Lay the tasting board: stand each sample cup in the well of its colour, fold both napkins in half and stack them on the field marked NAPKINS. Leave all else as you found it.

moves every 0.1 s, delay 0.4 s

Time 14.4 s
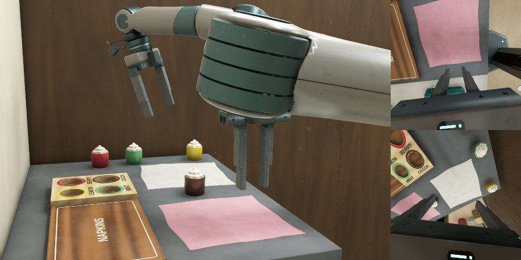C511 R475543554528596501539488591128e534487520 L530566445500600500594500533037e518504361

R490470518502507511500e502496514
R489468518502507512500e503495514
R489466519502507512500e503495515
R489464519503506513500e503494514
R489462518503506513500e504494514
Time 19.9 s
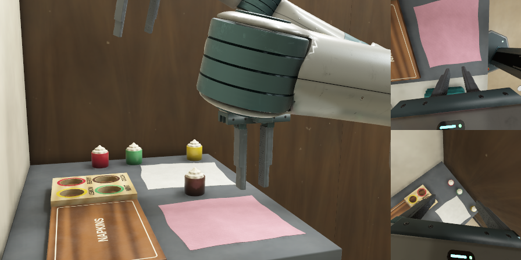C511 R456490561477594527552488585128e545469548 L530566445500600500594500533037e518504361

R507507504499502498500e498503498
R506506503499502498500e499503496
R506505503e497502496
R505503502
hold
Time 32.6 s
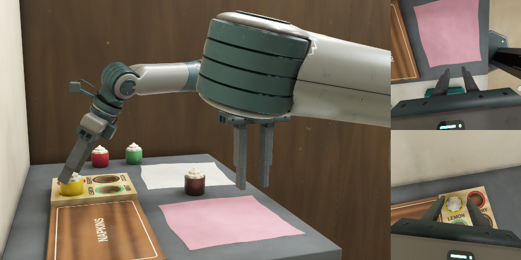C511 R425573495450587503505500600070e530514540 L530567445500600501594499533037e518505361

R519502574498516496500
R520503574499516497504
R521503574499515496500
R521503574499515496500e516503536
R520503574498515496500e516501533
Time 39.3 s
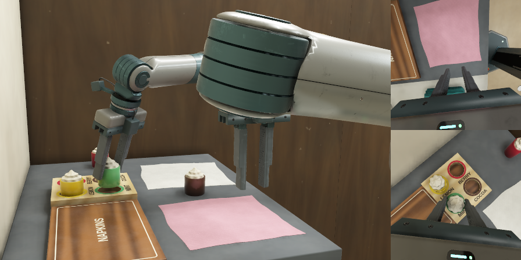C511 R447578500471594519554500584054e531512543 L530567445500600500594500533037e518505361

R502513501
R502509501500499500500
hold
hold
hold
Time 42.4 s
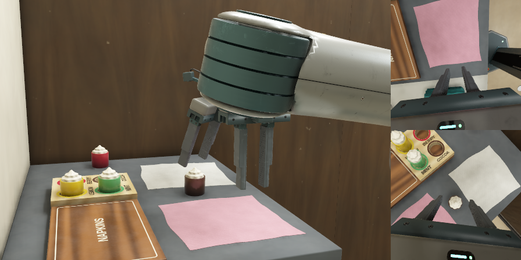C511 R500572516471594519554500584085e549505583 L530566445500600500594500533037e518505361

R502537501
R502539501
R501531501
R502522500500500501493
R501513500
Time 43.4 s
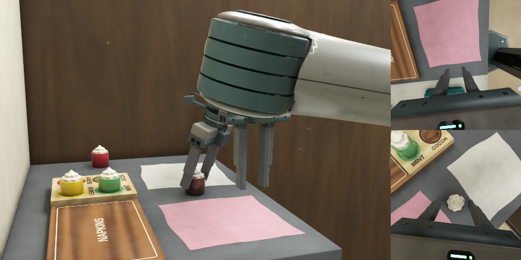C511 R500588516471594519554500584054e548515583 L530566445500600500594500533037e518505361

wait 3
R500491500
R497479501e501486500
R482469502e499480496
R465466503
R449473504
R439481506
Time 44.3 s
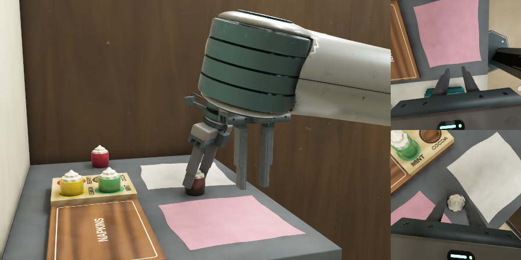C511 R500588516471594519554500584054e548515583 L530567445500600500594500533037e518505361

R434487507
R433489507e484498473
R432490507
R432490506
R432490506
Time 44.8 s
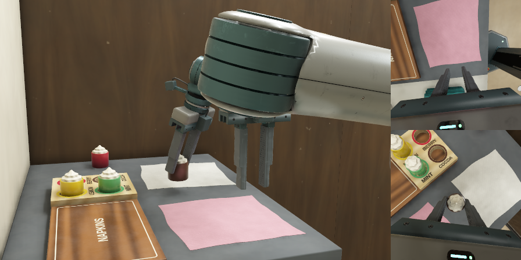C511 R487578517472594519554499584054e546509579 L530566445500600500594500533037e518505361

R434491506
R441495506
R451501505e484506458
R468508504
R483513503
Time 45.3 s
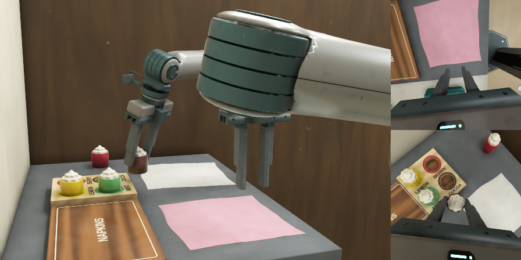C511 R459574519472594519554499584054e539509567 L530566445500600500594500533037e518504361

R494511502
R499507501
hold
hold
hold
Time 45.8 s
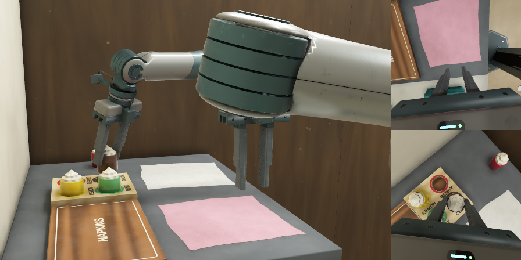C511 R441576521472594519554499584054e533512553 L530567445500600500594500533037e518505361

hold
R501501500
R501504500
R501509500
R502512501
R502514501
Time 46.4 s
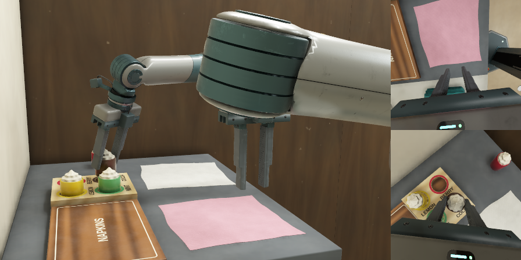C511 R440577521471594519554500584054e533513553 L530566445500600500594500533037e518505361

R502515501
R501511500
R501506500
hold
hold
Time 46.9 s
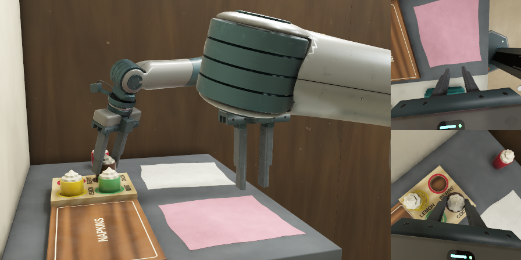C511 R440581521471594519554500584054e533515553 L530567445500600500594500533037e518505361

R501500500500500500516
hold
hold
R502499501
R502491501
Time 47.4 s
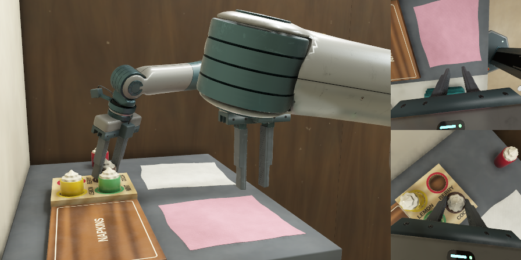C511 R440584521471594519554500584054e533516553 L530566445500600500594500533037e518505361

R502478501
R499464507
R496454518
R492458532500497502504e505480510
R488471543502493506500e510488524
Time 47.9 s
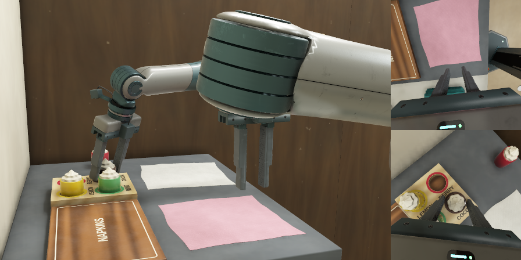C511 R440584521471594519554500584070e533517553 L530567445500600500594500533037e518505361

R485487553504489510503e513497536
R482498560505488512500e516506541
R480502566505488512503e518510541
R479503568505488511500e518513537
R479503569505488511500e517515534
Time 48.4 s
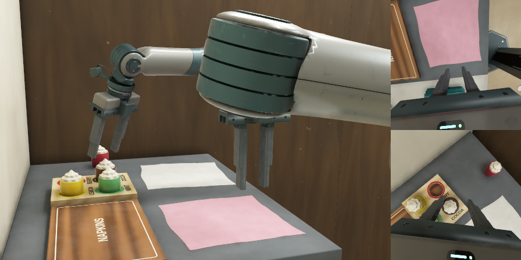C511 R438570529469593518552500586074e535509556 L530566445500600501594500533037e518504361

R479503569505488511500e517517531
R480503566504489511504e516518527
R482503561504490511500e512517522
R485502551504492509500e508514514
R489501538503494507500
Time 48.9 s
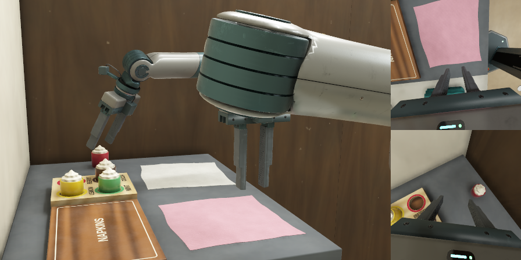C511 R429570554452586518537501593080e542512572 L530566445500600500594500533037e518505361

R493499525502496505500
R497499513
hold
hold
hold
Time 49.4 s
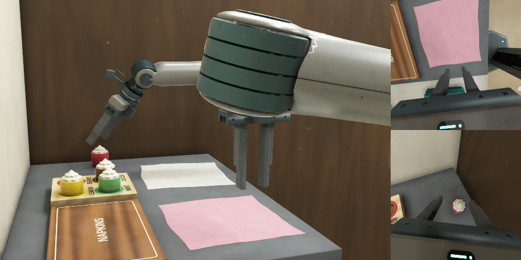C511 R421572578439578514523500597084e547518582 L530567445500600500594500533037e518505361

hold
hold
hold
R502498499
R502498498
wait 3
R501512499
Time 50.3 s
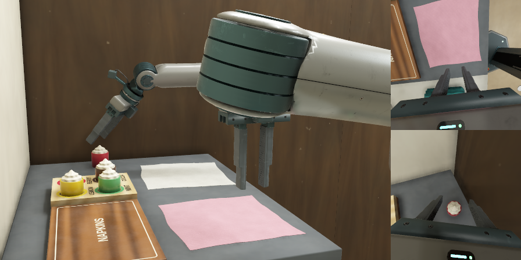C511 R420572580437577514522500598084e548518583 L530566445500600500594500533037e518505361

R501525499
R501537499
R501538500
R502531499
R502521499500500500494
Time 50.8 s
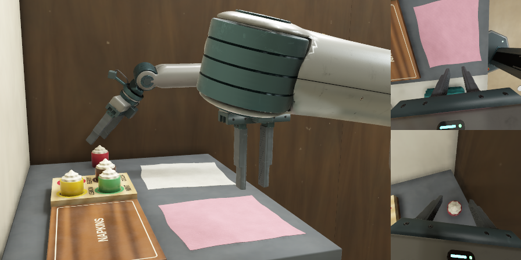C511 R421575580437577514522500598084e548520583 L530566445500600500594500533037e518505361

R502512499
R501507499500500500466
R501504499
R501503499
hold
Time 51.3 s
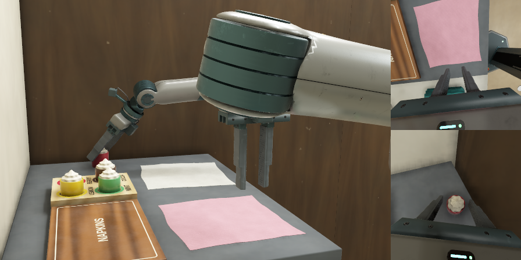C511 R420586580437577514522500598078e547526583 L530566445500600500594500533037e518505361

R502503499500500500492
hold
hold
hold
R501491498e497494496
R501479495500499500500e497486497
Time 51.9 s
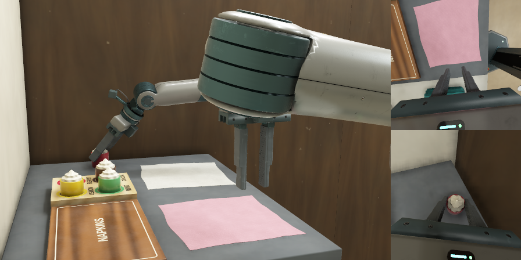C511 R420587580437577514522500598054e547527582 L530566445500600500594500533037e518505361

R500470485500496500500e498483497
R500466474500493500500
R500474457500488500500
R498482443500483500500
R496488434500480500500
R496490429500479500500e488500482
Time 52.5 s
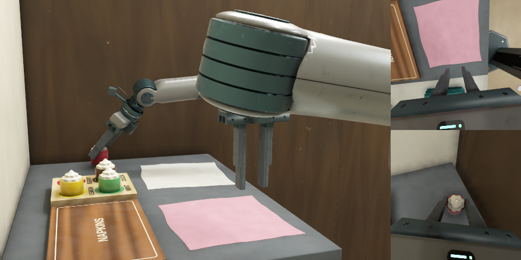C511 R420583579437577513521500598054e547524583 L529566445500600500594500533037e518504361

R497490428500479500500e486499479
R497489427500478500500e486499476
R498490426500478500500
R498491427500478500500
R498492428499479500500
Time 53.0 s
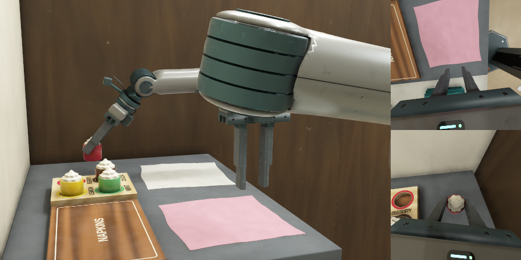C511 R419576558436577500499500600054e545521579 L530567445500600500594500533037e518504361

R498492431499480500500
R499496442500483501500
R500502456500487501500
R501509474500492501500e493509483
R501513487e494507488
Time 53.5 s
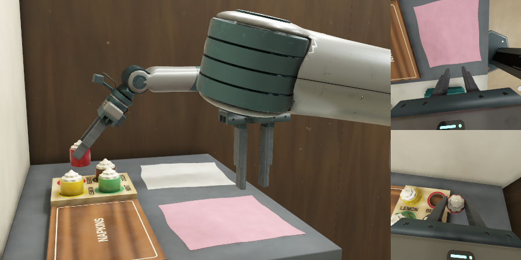C511 R418572526440577479467500595054e539522567 L530566445500600500594500533037e518504361

R501511496
hold
hold
R502499500
hold
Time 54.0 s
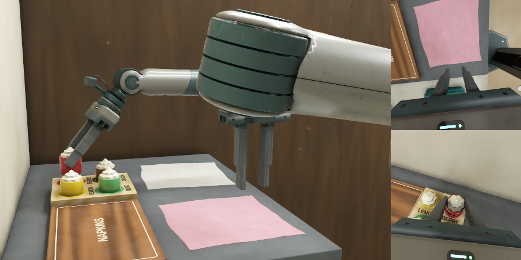C511 R417574512443577471454500589054e536524562 L530566445500600500594500533037e518504361

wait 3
R502498501
hold
hold
R502501501
R502505501
R502509501
R502512501
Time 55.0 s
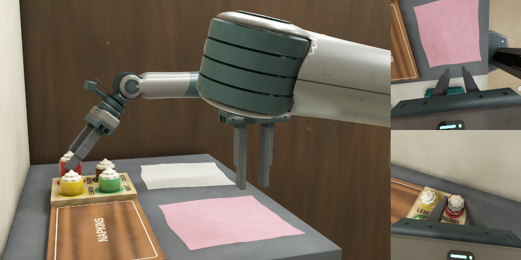C511 R417576512443577470454500589054e536524562 L530566445500600500594500533037e518505361

R502514501
R502515500
R502511500
hold
hold
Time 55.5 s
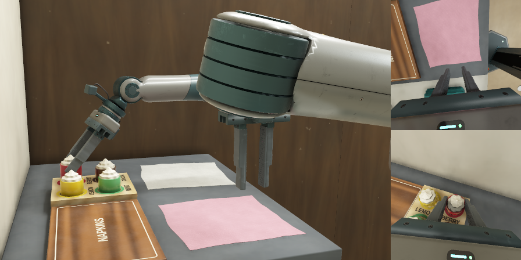C511 R417579512443577470454500589054e536526562 L530567445500600500594500533037e518505361

hold
R501500500500500500516
hold
hold
hold
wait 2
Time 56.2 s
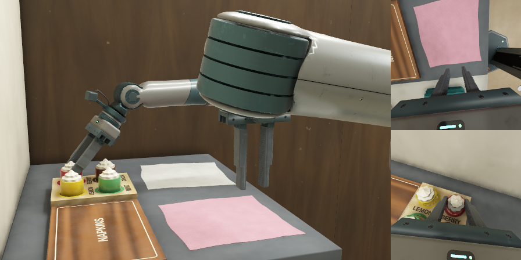C511 R417583512443577470454500589054e536528562 L530566445500600500594500533037e518505361

R502490500
R502477500
R507461499
R516449496
R527451494501497499500e507471518
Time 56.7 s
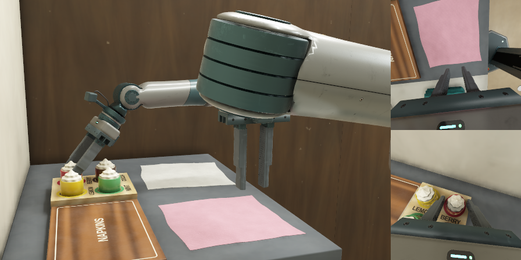C511 R417583512443577470454500589070e536529561 L530567445500600500594499533037e518505361

R534463492503493498500
R536480492506488497500
R532494493509483496500
R531501493510480496500
R537504491511478495500
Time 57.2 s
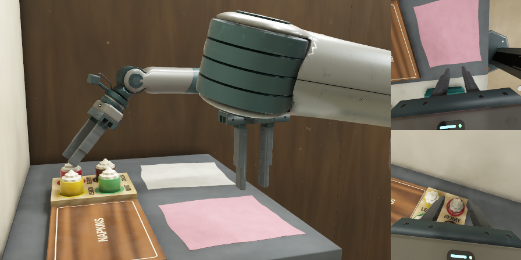C511 R422568511443577470453499588070e539519567 L530566445500600500594500533037e518504361

R545507489511478495500
R552507488511478495500e505494510
R554508488511478495500e508494512
R555509488511478495500e505494509
R555509489512478495500e504496507
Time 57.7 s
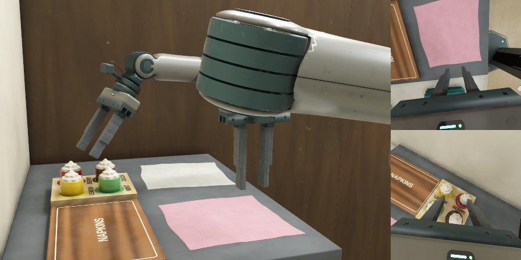C511 R435566508455583468433492574070e541516572 L530567445500600500594499533037e518504361

R555509489512478494500e504493505
R555509489511477494500
R555509489511477494500
R555508489511477494500
R555508490512478495500
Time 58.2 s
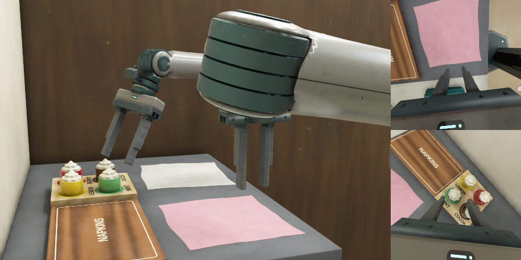C511 R456570503469590470414486549070e544513577 L530566445500600500594500533037e518504361

R555509490512478495500
R554508490512478495500e498493496
R554508490511478494500e497492494
R554507490511478494500e496491492
R554508490511478494467e495492490 L500506502
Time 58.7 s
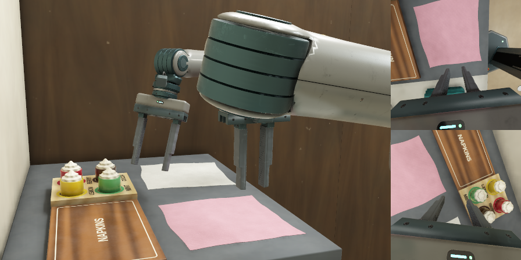C511 R475573499482596477403487522070e545512578 L530566445500600500594499533037e518505361

R554508490511478495500 L498517506
R548507492511480495500 L497529511
R538507494509483496500 L495538514
R526509496507487497500 L496537514
R518513497 L497531512
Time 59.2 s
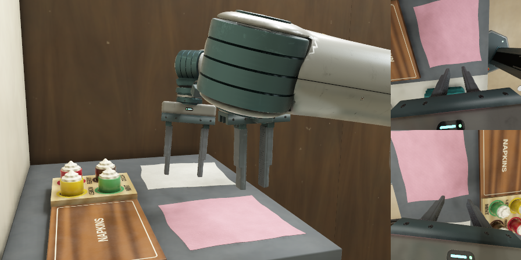C511 R496577496494599489401492490064e544508577 L530567445500600500594500533037e518505361

R511513498 L498521508
R507509499
hold
hold
hold
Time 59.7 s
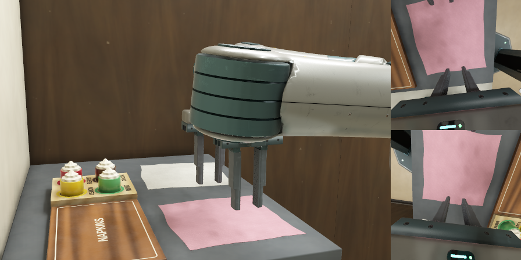C511 R511581493499600500406499467037e542508572 L527581450501600500594499533037e515514366

hold
hold
hold
R500499500
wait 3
R500511501 L499511502
R498522502 L498522503e498513503
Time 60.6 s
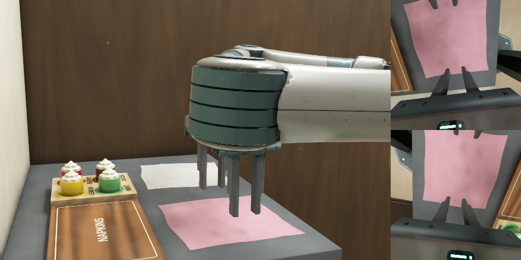C511 R512583493500600500406500467037e542508572 L527583451500600500594500533037e515515367

R498530503 L498530503
R498528502 L498528502
R500523501500500500500 L500523500
R501515500 L501515500
R501508500 L501508500
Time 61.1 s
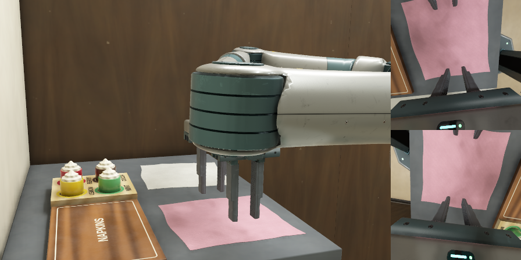C511 R511587493500600500406500467037e542510572 L527586451500600500594499533037e515517367

hold
hold
hold
R501502501500500500490 L501501500500500500490
R501502501500500500490 L501501500500500500490
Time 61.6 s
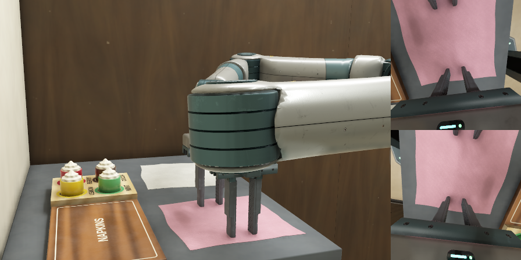C511 R511594494500600500406500467037e541515572 L526594451500600500594500533037e514522367

R501502501500500500490 L501501500500500500490
R501502500500500500490 L501501500500500500490
R501502500500500500490 L501501500500500500491
R501502500500500500491 L501501500500500500491
R501502500500500500495 L501501500500500500495
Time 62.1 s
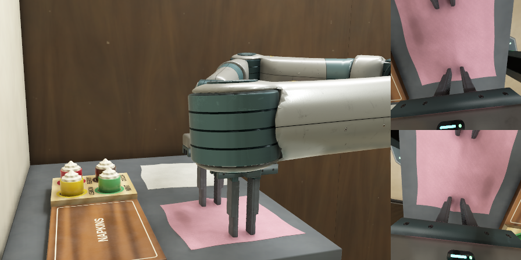C511 R511594494500600500406500467025e541515572 L526594451500600500594500533018e514522368

R501502500500500500495
hold
hold
hold
hold
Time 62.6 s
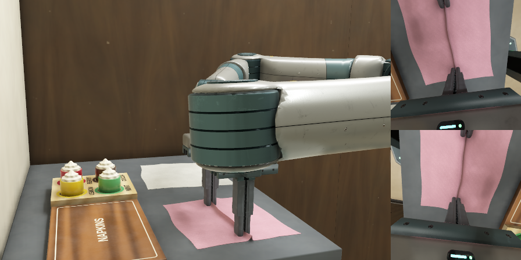C511 R511594494500600500406500467002e541515572 L526594451500600500594500533002e514522368

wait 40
R501488501 L501487500
R501472501 L501471500
R500451500 L501450500
R501436500 L502436500
R500428499e504459497 L500429499
R495428498e504457494 L495428498
R480436492499500503500 L480437492498500502500
R463449486498501506500 L464449486497501505500
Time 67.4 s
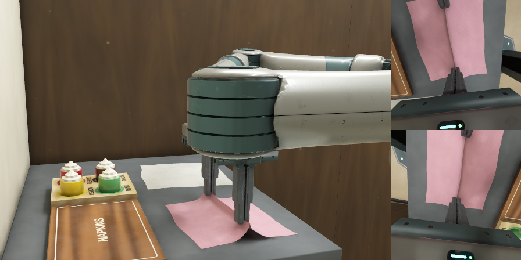C511 R511585494500600500406500467002e541511573 L526585451500600500594500533002e514518367

R447468480497501510500 L447468480496501509500
R436483477496501512500 L435483476496501512500e508489485
R431494475496501514500 L429494474496501514500e507496485
R428498474496501514500 L427498473496501515500
R428500474496501514500 L427499473495501515500
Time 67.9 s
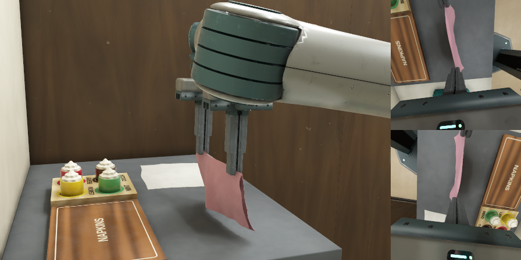C511 R504560491496600498406496467002e543496570 L519560449497600499594503533002e516502366

R428500474496501514500e485510464 L427499473495501514500
R428500475496501515500e486509463 L426500473495500514500
R428499475496501515500 L426500474496500514500
R428499475496501515500 L427500474496501515500
R429499475496500515500 L428499474496501515500
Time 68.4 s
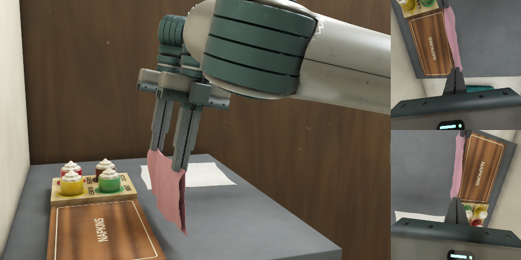C511 R476557481480598493407479469002e537497558 L491557438480598494593521531002e519500360

R434499477496500514500 L433499475496501514500e499505500
R441499480496501513500 L440499478496501513500
R454499484497501511500 L452498484497501510500
R466499489498501508500 L465498489497501508500
R480499494499500506500 L480499494
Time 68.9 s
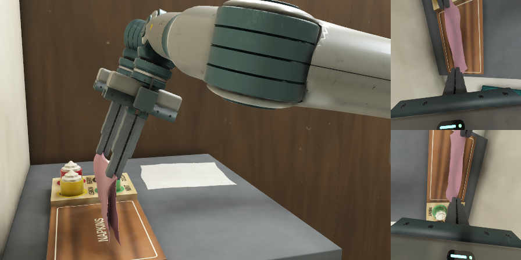C511 R448557470463592488412462472002e532500542 L462557427463592488588539528002e520502357

L491499498
R497499500499500502500
hold
L501499500500500501500
L501499500
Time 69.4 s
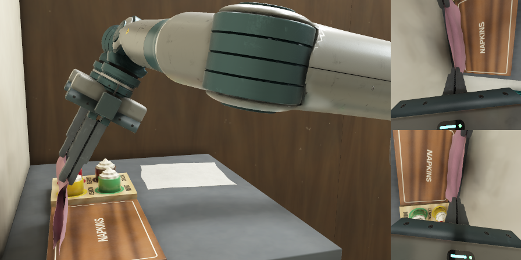C511 R431557464453587485417451474002e529505528 L445557421453587485583549526002e520503358

hold
hold
R502499501
hold
hold
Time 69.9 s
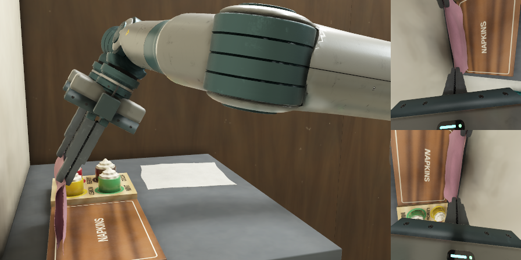C511 R431557464453587485417450474002e529505528 L445557421452587485583550526002e520503357

hold
hold
hold
hold
R506509502 L505509502
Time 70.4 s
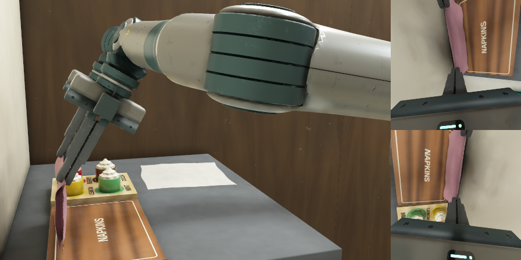C511 R431557464453587485417450474002e529505528 L445557421452587485583550526002e520503357

R511519503e499509509 L510519504
R520530507501500498500e500511516 L520529506501500498500
R528534510502500496500 L528534509501500495500
R536536512502500494500 L536536511502500493500
R541537513502500493500 L540537513502500493500e499517498
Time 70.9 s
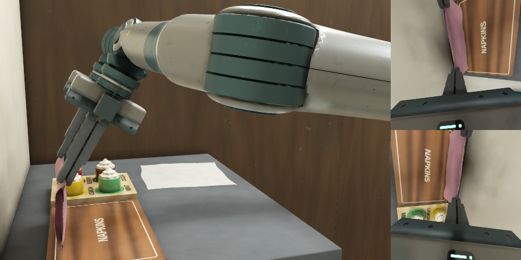C511 R432560464453587485417450474002e529506530 L446559421452587485583550526002e520504357

R541537513502500492500 L541537513502500493500e499515499
R540536512502500492500 L540536512502500493500
R539534512502500493500 L539535511502500493500
R537532511501500493500 L536532511502500493500
R531527510501500494500 L531527509
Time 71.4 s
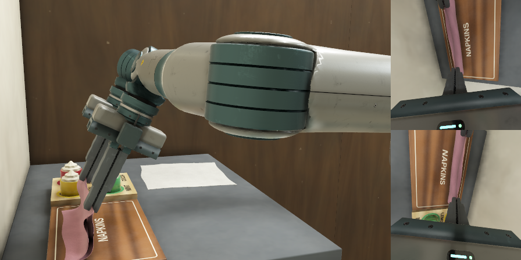C511 R443573468458590487415456473002e530509538 L457572425458590487586544527002e520510356

R524521508 L524521508501500496500
R515512505501500497500 L515512505
L509506503
R504502501
L502499501500500499500
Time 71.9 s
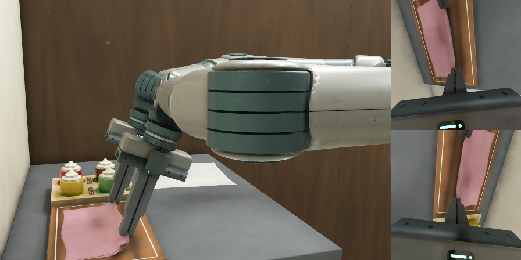C511 R458587472466593489411464472002e532516548 L472586430466593489589536528002e519517356

hold
hold
hold
R501498501500500500514 L501499500500500500514
hold
